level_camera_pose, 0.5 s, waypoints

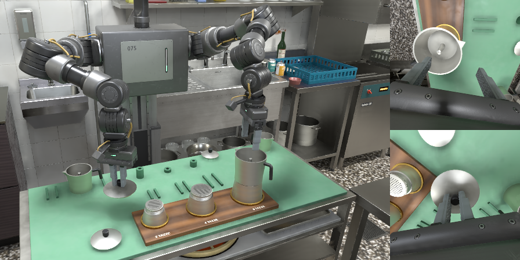R -220 603 922, 0 100 0, -98 0 19, 17. L 195 503 1036, 0 100 0, -22 0 98, 91. Base. Camera 727, 1 41 91, 100 -3 0
R445651480500600500402500519017 L549626509500600500478500598091 B500500500

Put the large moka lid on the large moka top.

R466631471499600501409499541008 L549628527500600501411500546091
